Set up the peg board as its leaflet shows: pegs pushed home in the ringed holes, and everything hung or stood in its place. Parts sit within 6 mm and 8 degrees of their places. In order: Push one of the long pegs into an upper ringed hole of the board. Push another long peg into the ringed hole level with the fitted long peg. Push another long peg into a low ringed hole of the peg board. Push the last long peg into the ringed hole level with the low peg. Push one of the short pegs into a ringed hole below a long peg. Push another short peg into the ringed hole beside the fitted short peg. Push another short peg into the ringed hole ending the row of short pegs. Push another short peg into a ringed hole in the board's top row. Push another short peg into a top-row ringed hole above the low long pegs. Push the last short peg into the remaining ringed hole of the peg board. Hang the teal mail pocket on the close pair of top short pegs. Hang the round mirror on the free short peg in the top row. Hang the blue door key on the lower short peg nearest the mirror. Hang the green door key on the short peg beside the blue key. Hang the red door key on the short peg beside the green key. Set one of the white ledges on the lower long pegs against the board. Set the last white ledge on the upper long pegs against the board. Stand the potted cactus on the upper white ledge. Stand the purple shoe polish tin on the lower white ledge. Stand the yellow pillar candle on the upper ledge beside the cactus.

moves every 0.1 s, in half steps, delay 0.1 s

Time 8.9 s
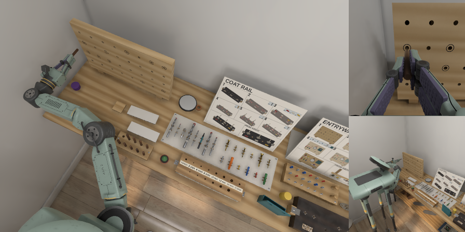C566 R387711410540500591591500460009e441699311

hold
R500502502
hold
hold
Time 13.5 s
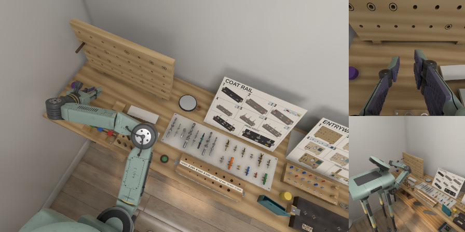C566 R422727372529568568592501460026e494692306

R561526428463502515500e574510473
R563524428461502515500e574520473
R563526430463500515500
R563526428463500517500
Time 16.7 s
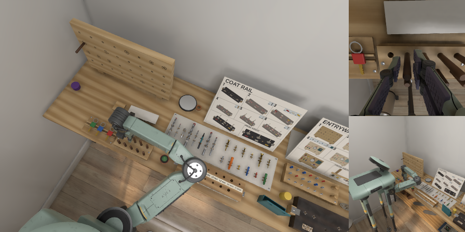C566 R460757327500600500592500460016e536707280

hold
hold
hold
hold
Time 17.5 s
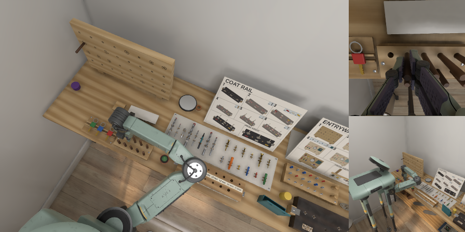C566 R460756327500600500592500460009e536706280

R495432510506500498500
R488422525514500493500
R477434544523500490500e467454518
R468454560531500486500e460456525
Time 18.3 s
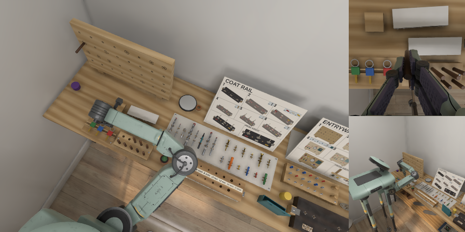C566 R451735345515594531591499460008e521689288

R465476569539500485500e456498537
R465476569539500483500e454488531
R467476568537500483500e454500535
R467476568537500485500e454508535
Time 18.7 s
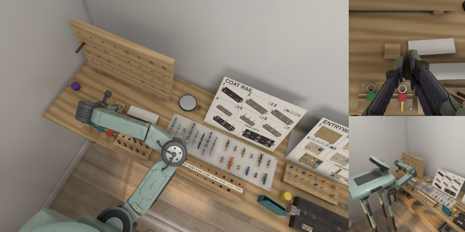C566 R444730360525580555591499459008e511689295

R467478568537500485500e452500529
R465476569539498483500e452504529
R463474571539498483500e450516535
R465476569539500483500e448514532
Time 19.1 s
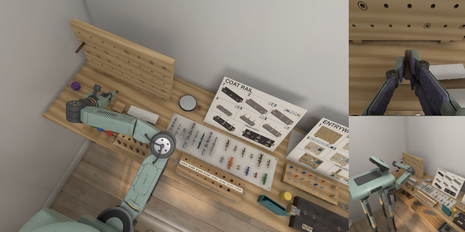C566 R437724374533560573591500459008e501690302

R467478568539500483500
R465476569539498483500
R465474569537498483500
R465476569537500483500
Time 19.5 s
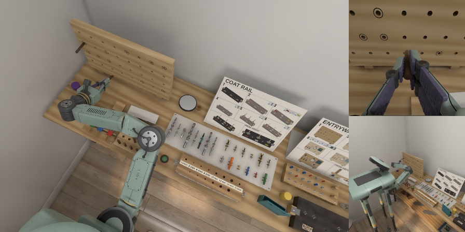C566 R429719389538534586591500459008e489690307

R466476564537500485500
R470480556533498486500
R475484548527498488500
R480488537521498491500e462500507
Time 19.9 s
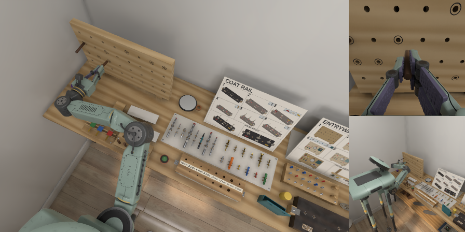C566 R422714401541508591591500459008e478693311

R488494523e474494502
R496498506504498498500e490492499
hold
hold
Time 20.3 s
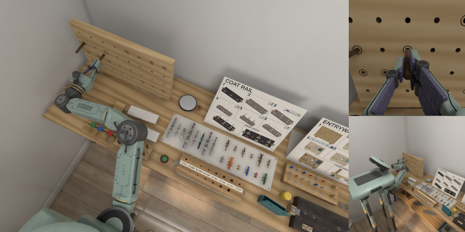C566 R420713405540500592592500460008e475692311

R505500510
R507500520500502500500
R509502521
R507502518
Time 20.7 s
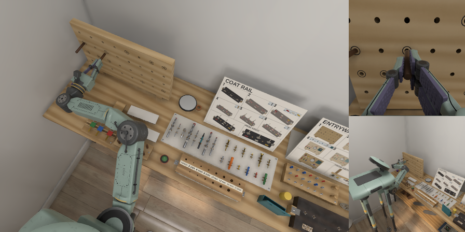C566 R422713408541500591591500459008e475693311

R509500521
R512500525
R512500527
R510500523
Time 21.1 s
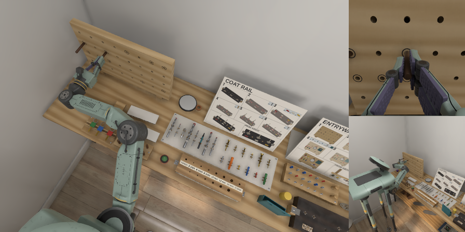C566 R424713413541500591591500459008e475694312

R507500518
R505500510
R502500504
R502500504
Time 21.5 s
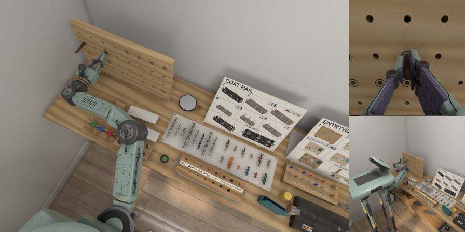C566 R425713415541500591591500459008e475695312

hold
hold
R502500504500500500517
hold
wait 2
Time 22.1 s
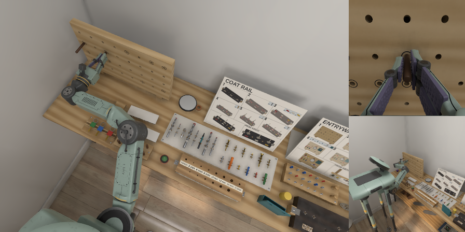C566 R425713416541500591591500459019e475695312

hold
hold
R495500490
R488500471
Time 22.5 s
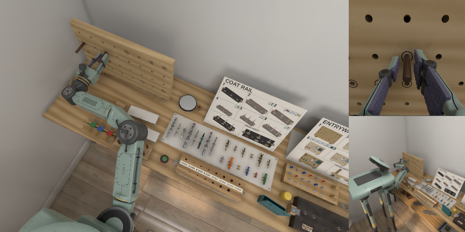C566 R425713415541500591591500459026e475695312

R478500447
R471500428498502502500
R477500421493506509500
R489498425485512519500
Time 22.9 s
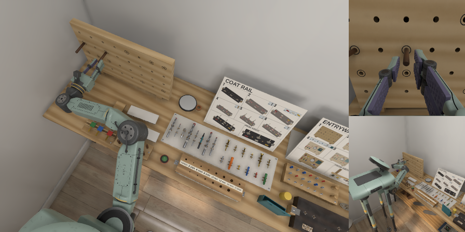C566 R420713402542503591591502458026e475692311

R506498435482516527500e504486494
R515498449480518529500
R517498457478520530500
R518500463478518530500
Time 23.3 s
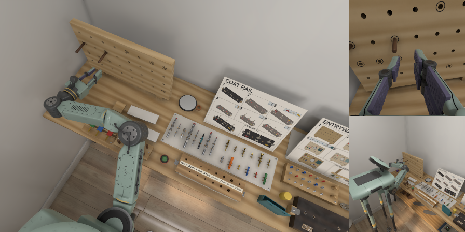C566 R422712390549525583584513447026e477690310

R518500463478518530500
R519498461480518529500
R519498461480518529500
R520498463480518527500
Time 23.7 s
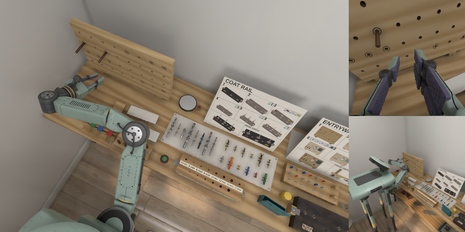C566 R425712382551547572573521435026e480691310

R518498463478518530500
R515498461478518530500e514490493
R517500461480518527500e517476485
R517498461480518527500e521472483
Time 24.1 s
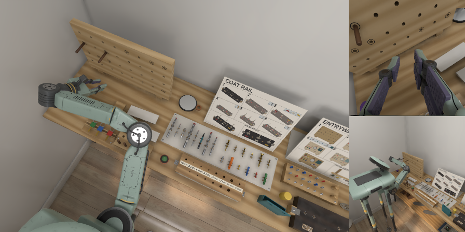C566 R429712373547568557558524423026e483689308

R518498463480518529500e525482484
R517498461480518529500e529488486
R519502459480518529500e535496488
R519502459480518531500e539502489
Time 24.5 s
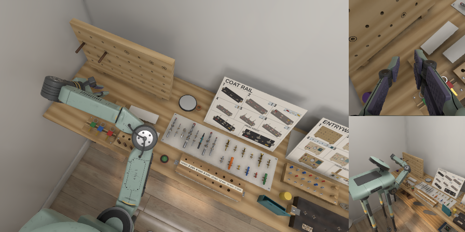C566 R433712365537584541543524413026e489687305

R521506460480518531500e543508489
R523506462482516531500e549500481
R523508462484516531500e555500476
R525510460484518531500e557514480
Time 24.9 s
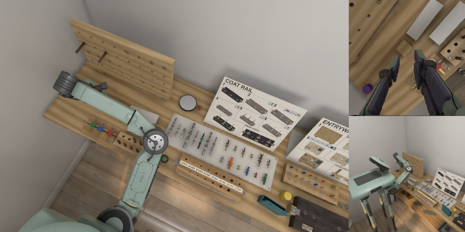C566 R437713357520595526526520406026e500687301

R527512458484518531500e562518476
R529514460484518533500e570514465
R531516460486516533500e574522463
R531520458488516535500e576534461
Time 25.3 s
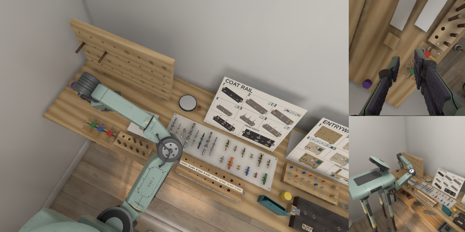C566 R443715348500599515510515402026e514691295

R535524458488518535500e583530446
R537526459490518535500e580534440
R541528459492518535500e580554440
R543534459494518534500
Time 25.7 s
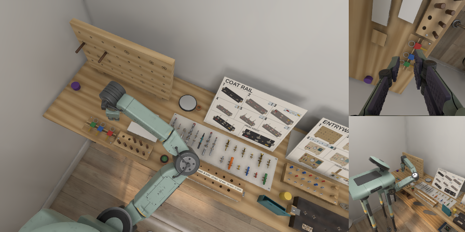C566 R451721339476597510494509401026e531699283

R547538461496520536500
R547542461498520534500
R551546460500520534500
R555550460502520534500
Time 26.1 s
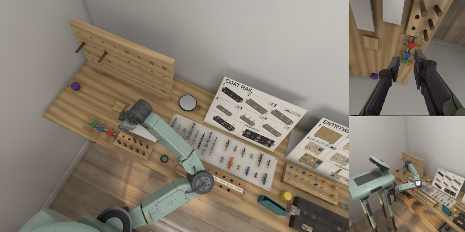C566 R461730330454588515477505403026e546718266

R556552462502520534500e539620397
R556552462504518532500e521624398
R548546469504516528500
R536534475503512520500
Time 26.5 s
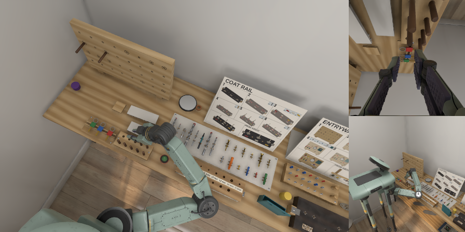C566 R472740323438574525464501407026e552744244

R521522485501508512500
R508508493500504504500
R502502500
hold
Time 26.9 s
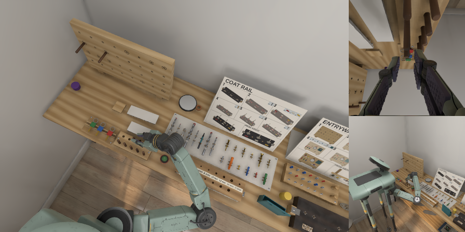C566 R475743321435570529460500408026e551750238

hold
R500516500
R502532500
R502548500
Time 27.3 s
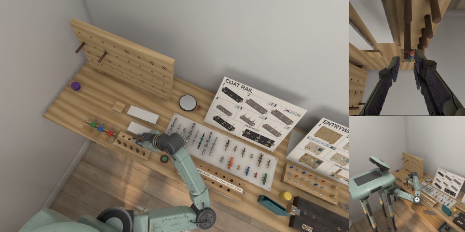C566 R475746321435571528460500408026e551752237

R500554500
R500552500
R500540500
R500522500
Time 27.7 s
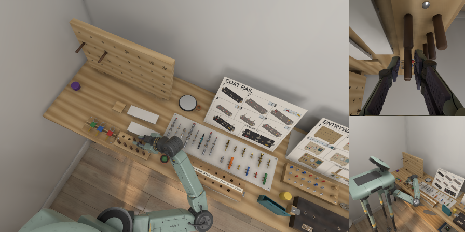C566 R475756321435570528460500408026e549759233

hold
hold
R500500500498500498474
hold
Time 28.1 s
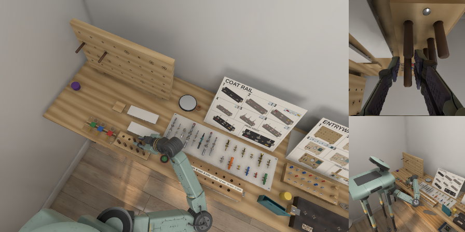C566 R475757321435571528460500408025e549759233

R500500500500500500500
hold
hold
hold
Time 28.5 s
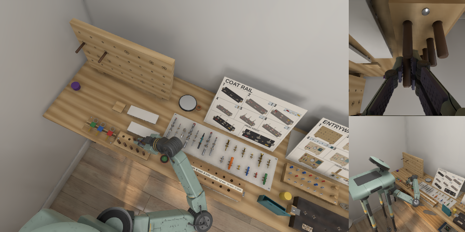C566 R475757321435571528460499408010e549759233

hold
hold
hold
hold
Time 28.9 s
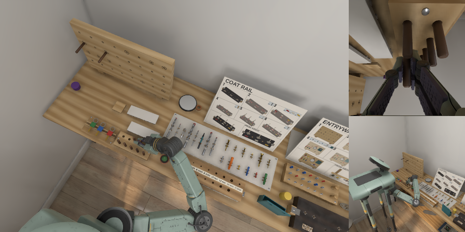C566 R475757321435571528460499408010e549759233

R502480500
R502458502502500498500e507476518
R503438508503494492500
R505432518507490485500
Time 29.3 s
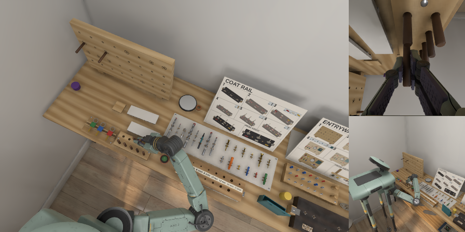C566 R475750321437572527461501408010e550753237

R508450526509484479500
R512474529510480475500
R512490531512478473500
R512496531512478471500
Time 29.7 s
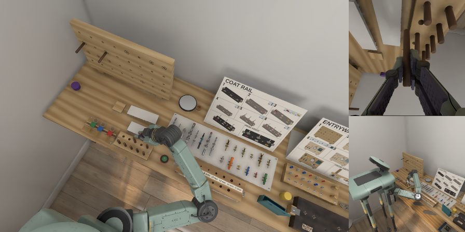C566 R478743327446581525476513404010e552740247

R512502531512478471500
R512502533512478469500
R512502533512478471500
R512500533512480471500
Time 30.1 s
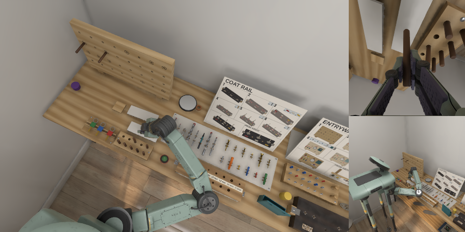C566 R480743334460589524496524403010e551732255

R514502533512478471500
R514502533512478469500
R512500533512478471500
R512500531512480471500e490474525
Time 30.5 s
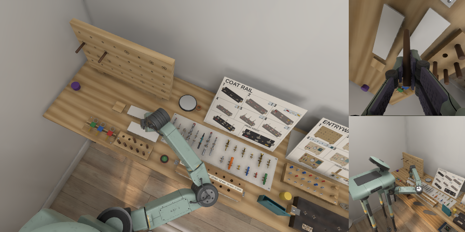C566 R483743341476593526517531406010e549725261

R512500531512480471500e490476523
R512500533512478471500e491476519
R512500533512478471500e489474519
R514500533512478471500e489480519
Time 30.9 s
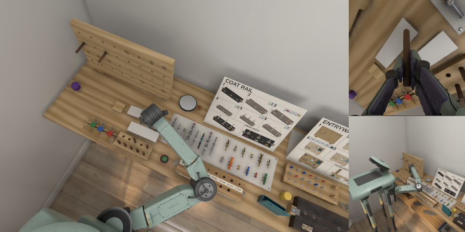C566 R486743348491594532538533414010e546719266

R512500533512478471500e491478515
R512500533512478471500e491476513
R512500533512478471500e493482511
R512500533512478471500
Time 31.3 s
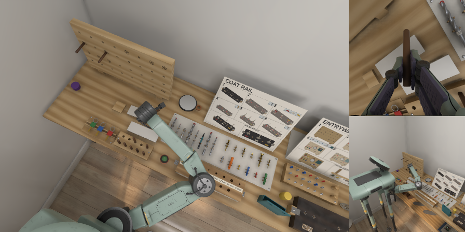C566 R489743355505592539558529424010e545715269

R512500533512478469500
R512500533512478471500
R512498533512478471500
R512498533514478471500
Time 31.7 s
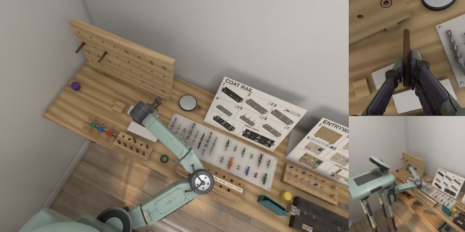C566 R491743362517586548575520437010e543711270

R512500533514478471500
R512500531512478471500
R510500529510480475500
R510498527508482477500
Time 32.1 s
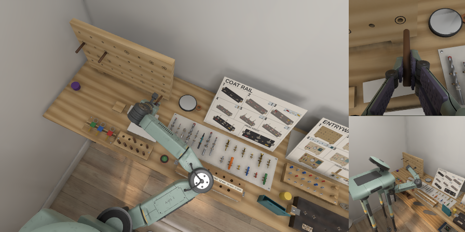C566 R494743369526577559587508451010e542709271

R508498524509486479500
R505500520507488483500
R503500510
R502500504502496498500
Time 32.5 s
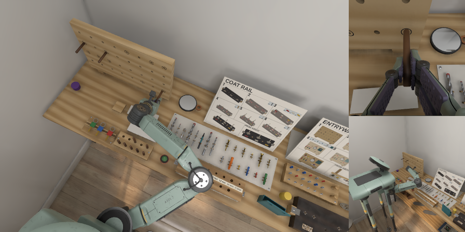C566 R495743373529571564591500459010e542708271

hold
hold
R502514502500502500500
R502528506500504500500
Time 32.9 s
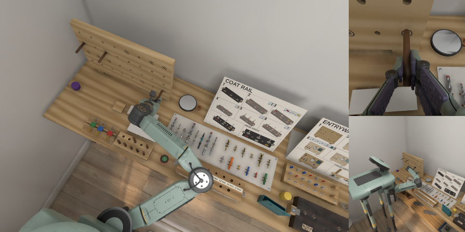C566 R495744373529570565591500459010e542709271

R503532512
R505526514
R507514514
R507504516
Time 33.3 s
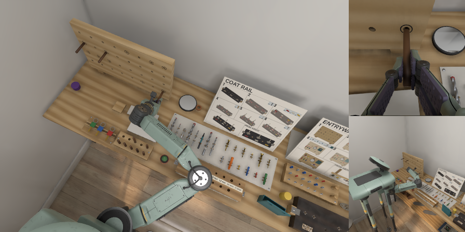C566 R496749376530570565591500458010e542711272

R509500519
R512500525
R512500525
R510500523
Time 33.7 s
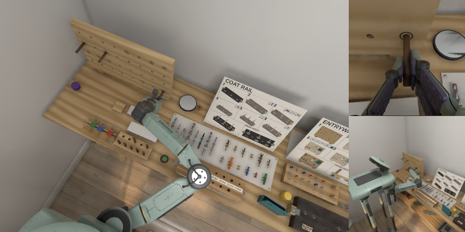C566 R499749381530571564591500458010e541712274

R507500518500502500500
R505500512
hold
hold
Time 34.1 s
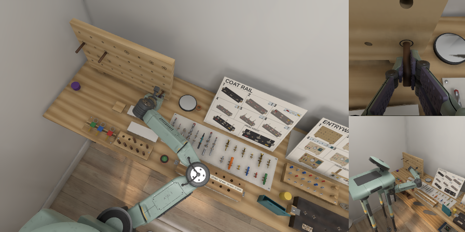C566 R499749383530571564591500458010e540712275

R502498504500500500516
hold
hold
hold
hold
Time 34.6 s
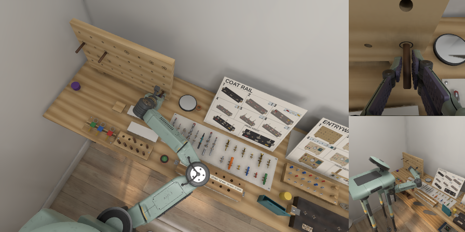C566 R500749383530571564591500458025e540712276

hold
R498498496
R493486486
R488470473
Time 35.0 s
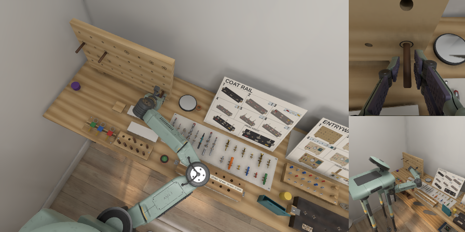C566 R499748382530571564591500458026e540711275

R481452455
R474442442496502502500
R467446432489508509500
R465454426483516515500
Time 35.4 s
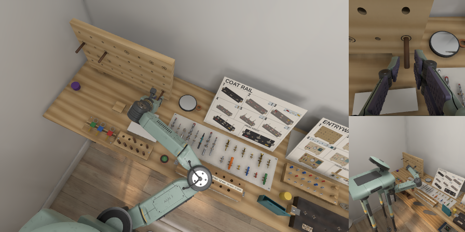C566 R494737371530573561590501456026e541705272

R467468430479522519500
R467478434475524522500
R468482436473524522500
R468482436473524522500
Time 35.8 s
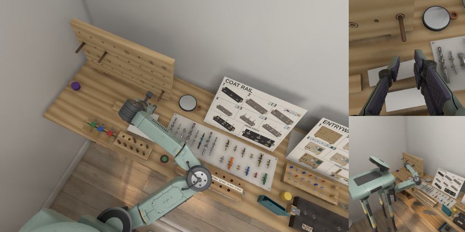C566 R487732356526586544581505441026e538700273

R470482438473524522500e488476505
R470484438474524524500e489460491
R470488444476522524500e493468488
R472492448478524526500e500490494
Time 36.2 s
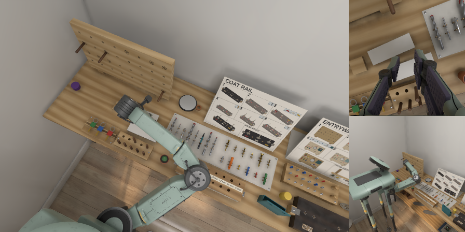C566 R481728344517595525569506428026e537694272

R475496454480524525500
R477500459480522527500
R479504463482522529500
R482506467482524529500
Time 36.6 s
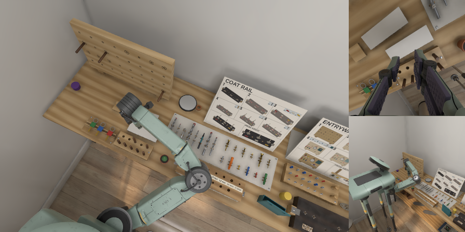C566 R476728335501600510555508417026e538696271

R482510469484522529500e517522485
R482512473484522529500e518506471
R484514477486522531500e520512469
R487514481486522531500
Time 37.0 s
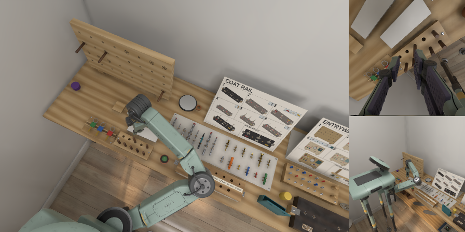C566 R472730329480598501538508408026e542699266

R489518483488522531500
R489520485488522531500
R489522487488522531500
R489524489490522531500
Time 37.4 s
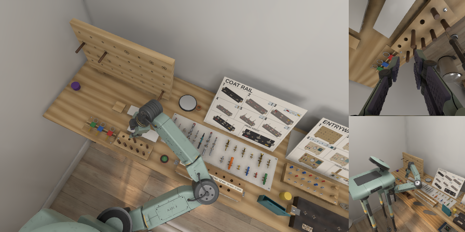C566 R469734325459591497521507402026e547709260

R489524493490524531500
R491524493490524531500
R494524494492522531500
R494524496494520528500
